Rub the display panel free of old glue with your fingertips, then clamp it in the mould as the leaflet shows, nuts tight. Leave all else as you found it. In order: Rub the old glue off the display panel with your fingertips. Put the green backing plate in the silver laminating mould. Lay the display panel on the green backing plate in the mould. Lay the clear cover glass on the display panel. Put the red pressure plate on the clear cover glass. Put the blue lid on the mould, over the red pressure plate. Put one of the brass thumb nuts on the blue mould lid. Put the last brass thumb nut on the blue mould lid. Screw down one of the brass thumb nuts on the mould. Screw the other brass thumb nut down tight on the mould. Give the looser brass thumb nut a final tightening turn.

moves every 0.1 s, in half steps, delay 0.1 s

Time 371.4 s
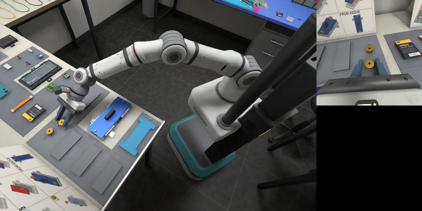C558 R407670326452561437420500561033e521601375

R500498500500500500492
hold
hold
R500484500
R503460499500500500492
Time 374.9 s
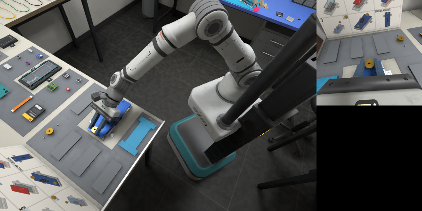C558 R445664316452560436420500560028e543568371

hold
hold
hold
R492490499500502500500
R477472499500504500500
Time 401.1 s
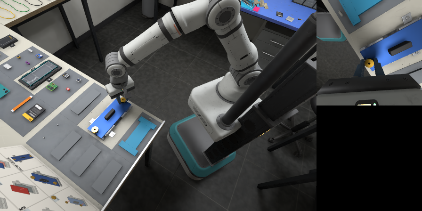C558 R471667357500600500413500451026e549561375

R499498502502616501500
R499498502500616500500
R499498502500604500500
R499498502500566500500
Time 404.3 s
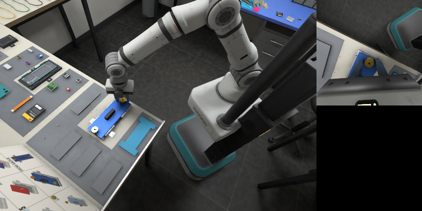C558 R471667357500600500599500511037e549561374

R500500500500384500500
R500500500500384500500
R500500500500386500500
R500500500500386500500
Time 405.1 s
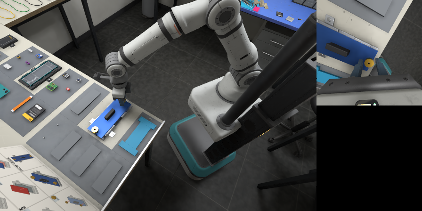C558 R471667357500600500498500600037e549561374

hold
R500498500500500500463
hold
hold
hold
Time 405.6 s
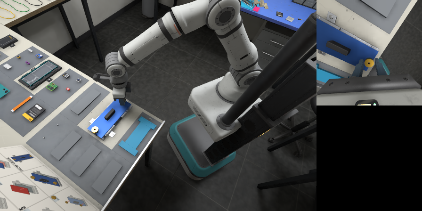C558 R471667357500600500496500600029e549561374

hold
hold
R500500500500510500500
R500500500500550500500
R500500500500590500500
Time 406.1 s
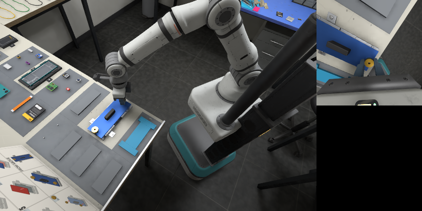C558 R471667357500600500498500600026e549561374

R500500500500610500500
R500500500500614500500
R500500500500616500500
R500500500500616500500
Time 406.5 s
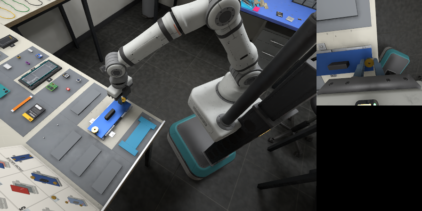C558 R471667357500600500562500578026e549561374

R500500500500614500500
R500500500500614500500
R500500500500616500500
R500500500500616500500
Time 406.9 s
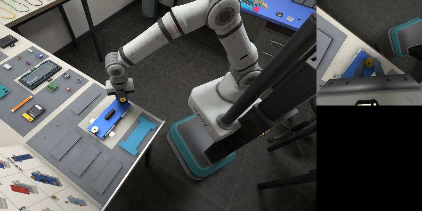C558 R471667358500600500600500509026e549561374

R500500500500616500500
R500500500500614500500
R498500499500614500500
R498500499500614500500
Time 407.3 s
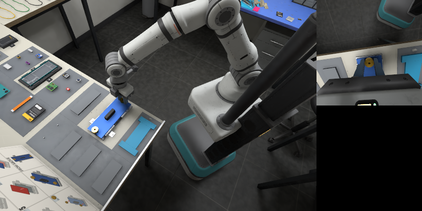C558 R471667357501600500576500434026e549561375

R498500499500616500500
R498500499500616500500
R498500499500616500500
R497500501502614501500
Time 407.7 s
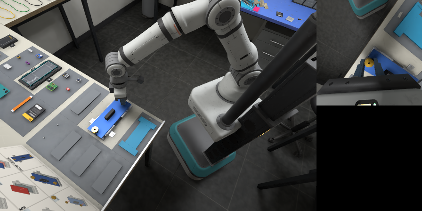C558 R471667357501600500505500400026e549561375

R497500501502614501500
R497500501500616500500
R499500502500616500500
R499500502502616501500
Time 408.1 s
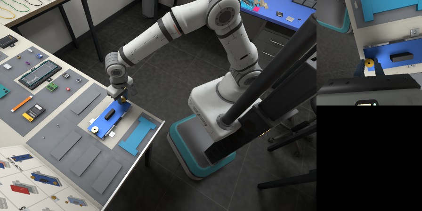C558 R471667357501600500432500427026e549562374

R499500502502614501500
R499500502502614501500
R499500502500616500500
R499500502500606500500
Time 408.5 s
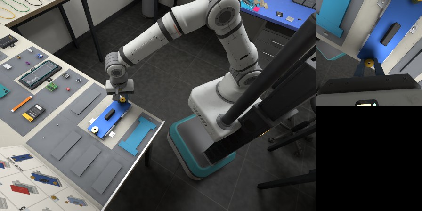C558 R471667357500600500400500499026e549561374

R499500502500566500500
R499500502500526500500
hold
hold
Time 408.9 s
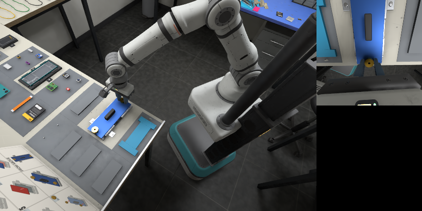C558 R471667357500600500412500547026e549562374

R499500502500498500511
hold
hold
hold
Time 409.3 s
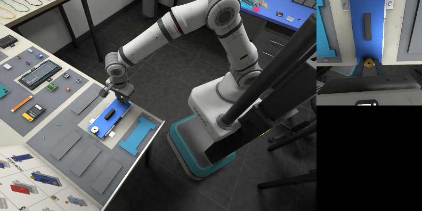C558 R471667358500600500412501547037e549562375

R501500498500490500500
R501500498500452500500
R500500500500412500500
R500500500500390500500
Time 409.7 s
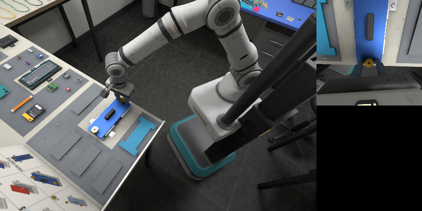C558 R471667357500600500406501535037e549562374

R500500500500386500500
R500498500500384500500
R500498500500384500500
R500500500500384500500
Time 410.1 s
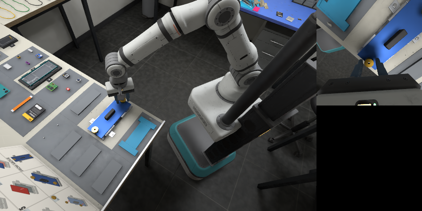C558 R471667357500600500409500459037e549562374

R500500500500386500500
R502500501500386500500
R502498501500386500500
R500500500500384500500
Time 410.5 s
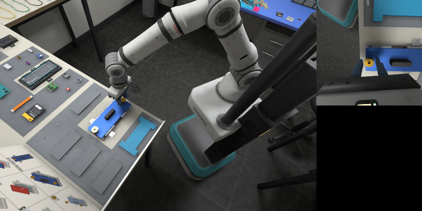C558 R471667357500600500467500406037e549561374

R498500499500384500500
R500500500500386500500
R500500500500386500500
R500500500500386500500
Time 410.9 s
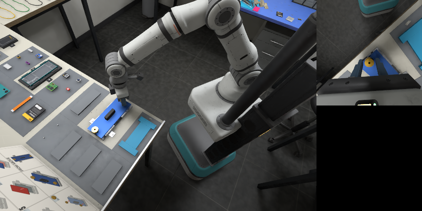C558 R471667357500600500545500411037e549561374

R500500500500384500500
R500498500500384500500
R502498501500384500500
R500500500500386500500
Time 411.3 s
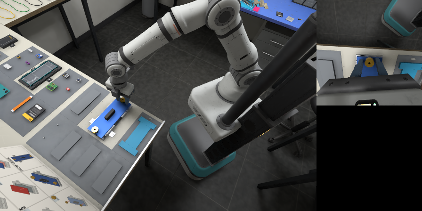C558 R471667357500600500596500471037e549562375

R500500500500386500500
R500500500500386500500
R500500500500384500500
R500500500500384500500
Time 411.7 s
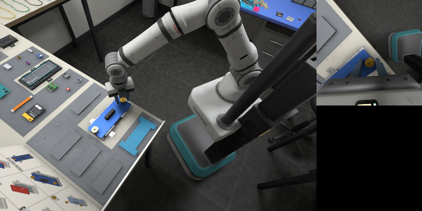C558 R471667357501600500588500548037e549562374

R500500500500386500500
R500500500500386500500
R500500500499396502500
R500500500499434502500
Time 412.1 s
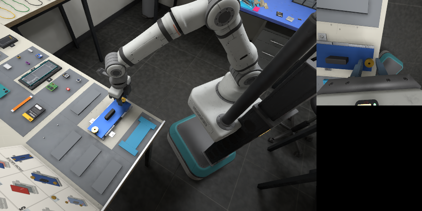C558 R471667357501600500526500597037e549562374

R502498501500474500500
hold
hold
R500500500500500500463
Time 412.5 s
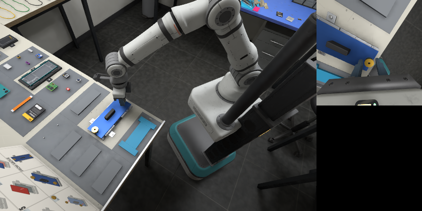C558 R471667357500600500497500600037e549561374

hold
hold
hold
hold
hold
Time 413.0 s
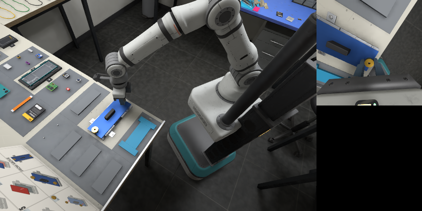C558 R471667357500600500496500600027e549561374

R500500500500510500500
R500500500500550500500
R500500500500590500500
R500500500500610500500
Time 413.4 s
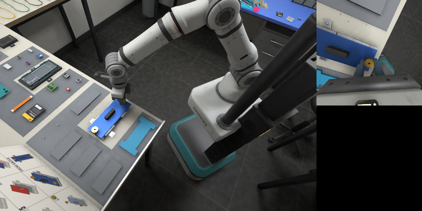C558 R471667357500600500518500598026e549561374

R500500500500614500500
R498500499500616500500
R498500499500616500500
R498500499500614500500
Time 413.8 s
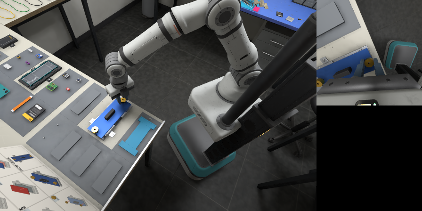C558 R471667357500600500583500555026e549562374

R498500499500614500500
R498500499500616500500
R498500499500616500500
R498500499500616500500
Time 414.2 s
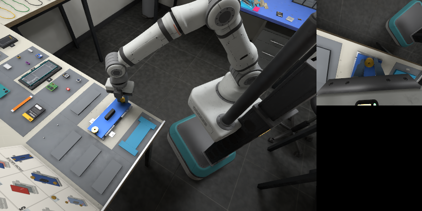C558 R471667357500600500598500478026e549562374

R498500499500614500500
R498500499500614500500
R498500499500614500500
R498500499500616500500
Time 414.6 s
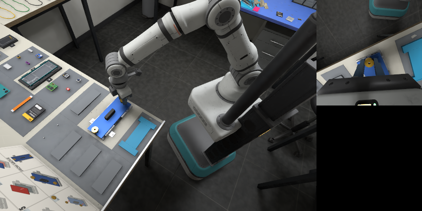C558 R471667357500600500552500415026e549562374

R498500499500616500500
R498500499500616500500
R498500499500614500500
R498500499500614500500
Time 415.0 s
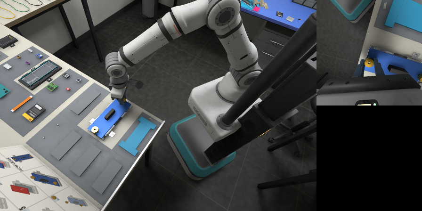C558 R471667357500600500475500403026e549562374

R498500499500616500500
R497500501500616500500
R497500501500614500500
R497500501500614500500
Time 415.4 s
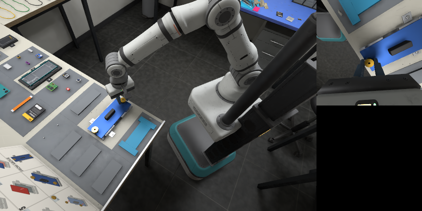C558 R471668357500600500413500451026e549562374

R497500501500616500500
R497500501500616500500
R497500501500604500500
R497500501500566500500
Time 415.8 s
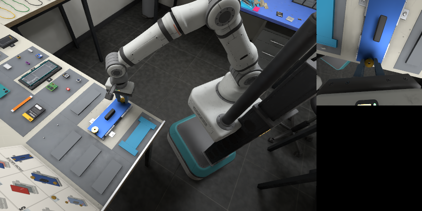C558 R471668357500600500404500529026e549562375

hold
hold
R500500500500500500513
hold
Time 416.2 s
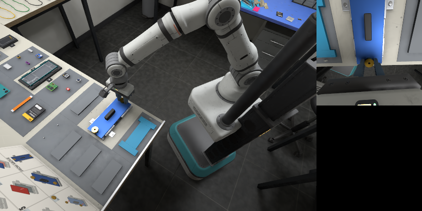C558 R471668357500600500412500547026e549562375

hold
hold
hold
R498492499500470500500
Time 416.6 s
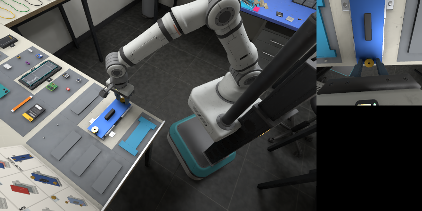C558 R471668357500600500412500547039e549561374

R495478496500426500500
R494468492500394500500
R493466487500382500500
R486476477500380500500
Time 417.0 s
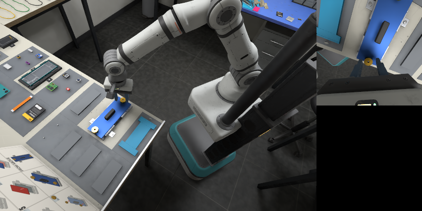C558 R470663356500600500400500496039e550561374

R478488464500380500500
R473498454500382500500
R470500450500382500500
R470500450500380500500
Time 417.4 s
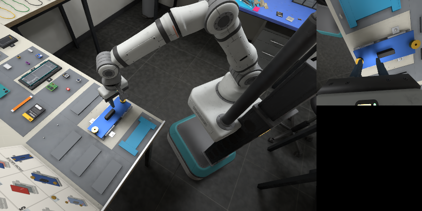C558 R465661349500600500436500423039e548563371

R468500450499380502500
R470500450499380502500
R469500452500382500500
R470500450500382500500
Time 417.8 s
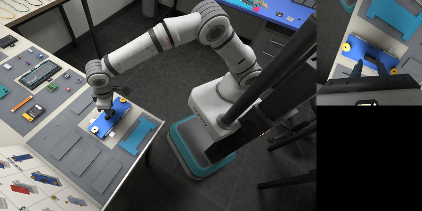C558 R459661339500600500514500401039e543569366

R470500450500382500500
R471500451499380502500
R471500453499380502500
R472500455500382500500
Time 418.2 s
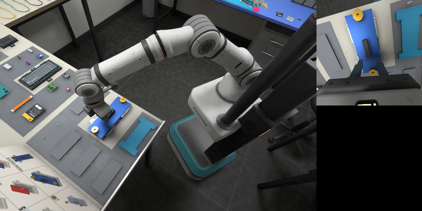C558 R453661329500600500583500444039e538577361

R472500457500382500500
R476502463499380502500
R482506471499380502500
R490508480500382500500
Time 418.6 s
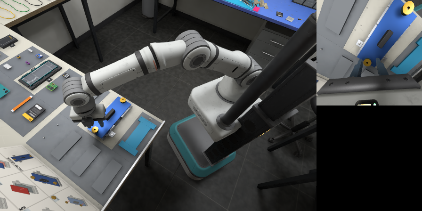C558 R448661321500600500597500524039e533586356

R492514485500382500500
R493514489499380502500
R495516494499380502500
R499516497500380500500
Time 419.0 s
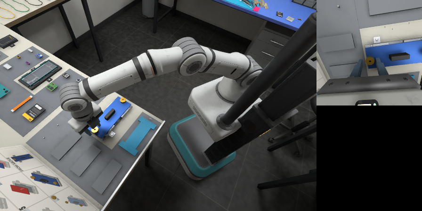C558 R446664318500600500547500588039e531591354

R500518500500382500500
R500514500500410500500
R501506503500454500500
hold
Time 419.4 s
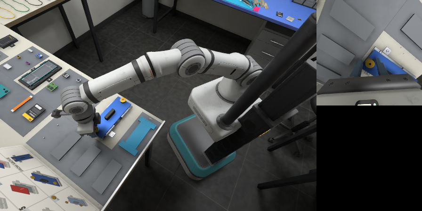C558 R446667318500600500479500598039e531593353

hold
R500500500499502502461
hold
R500498500500500500500
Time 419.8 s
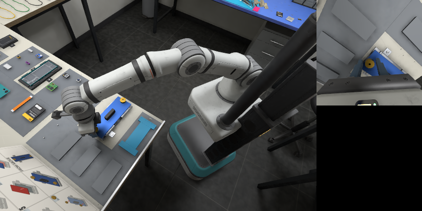C558 R446667318500600500478500597036e531592354

hold
hold
R501498498500528500500
R503498499500572500500
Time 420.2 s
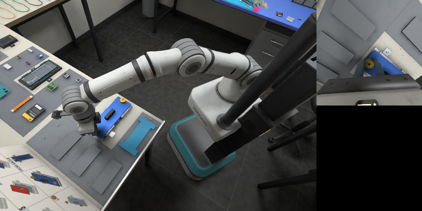C558 R446667318500600500478500598027e531592354

R503498499500604500500
R504498499500616500500
R504498499500618500500
R503498497498618499500
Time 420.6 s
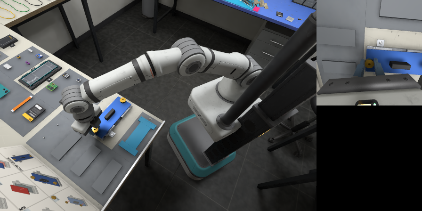C558 R446667319500600500547500588027e531592354

R503498497498598499500
R503498497498570499500
R502498494500548500500
R502498494500540500500
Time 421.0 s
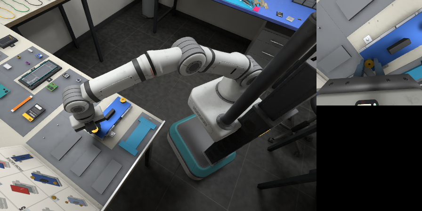C558 R447667319500600500589500546027e531591354

R502498494498540499500
R502498494498540499500
R500498494498558499500
R500498494498586499500
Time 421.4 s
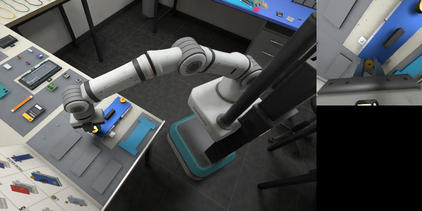C558 R447667319500600500598500520027e531591354

R500498494497608501500
R498498493499616502500
R497498495500618500500
R497498495497618501500
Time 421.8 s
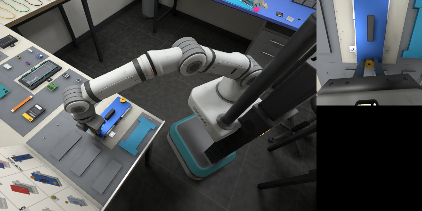C558 R447667319500600501586500449027e531591354

R497498497497618501500
R497498497499618502500
R496498499500618500500
R496498499499618502500
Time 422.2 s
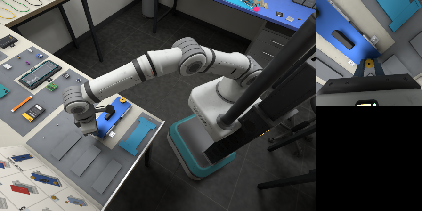C558 R447667318500600500522500402026e531591354

R496498499499618502500
R496498499499616502500
R496498501500616500500
R497498501500618500500
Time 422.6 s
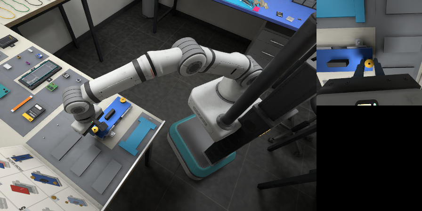C558 R447667318500600500445500417026e531591354

R497498501499618502500
R497498501500618500500
R497498501500590500500
R497498501500546500500
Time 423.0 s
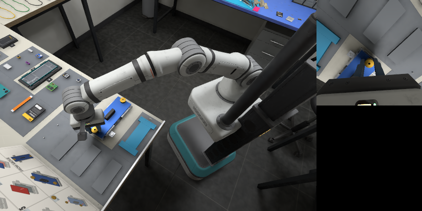C558 R447667318501600500402501483026e531592354

hold
hold
R500500500
hold
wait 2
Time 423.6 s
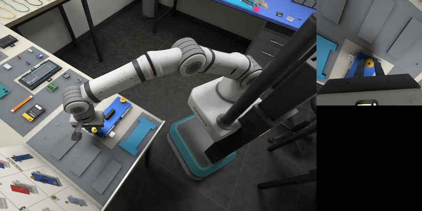C558 R447667318500600500400500494026e531592354

hold
R500500500500500500511
hold
hold
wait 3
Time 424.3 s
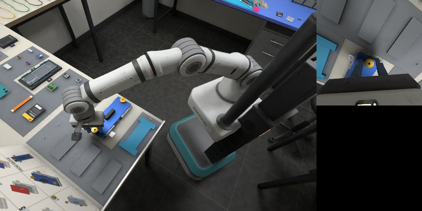C558 R447667318500600500400500494037e531592354

R500500500500478500500
R499498502501436503500
R499498502501402503500
R500498500500386500500
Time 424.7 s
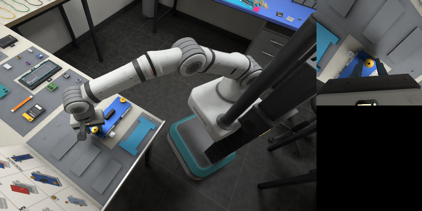C558 R447667318500600500406500466037e531591354

R498500499500384500500
R499500502500384500500
R502498501502384501500
R500498500502384501500
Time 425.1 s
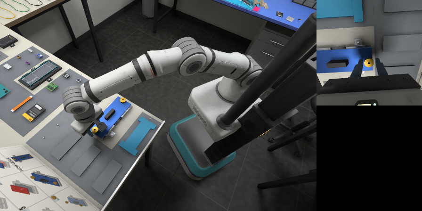C558 R447667318500600500459500409037e531591354

R498500499500384500500
R500500500500386500500
R502500501500386500500
R503500499502384501500
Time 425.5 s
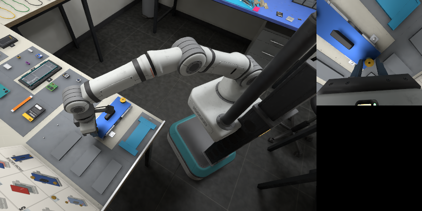C558 R447667318500600500538500407037e531591354

R500500500502384501500
R498500499502384501500
R500500500500384500500
R500500500500384500500
